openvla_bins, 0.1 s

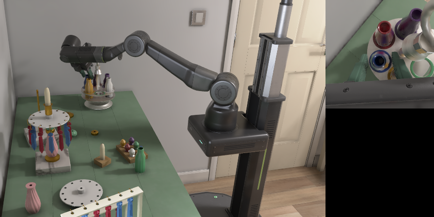R -398 -173 1969, 20 61 77, 86 26 -43, 44. Base. Camera 867, 6 -90 -43

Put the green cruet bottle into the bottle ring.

128 125 126 128 128 128 102 128 128 128
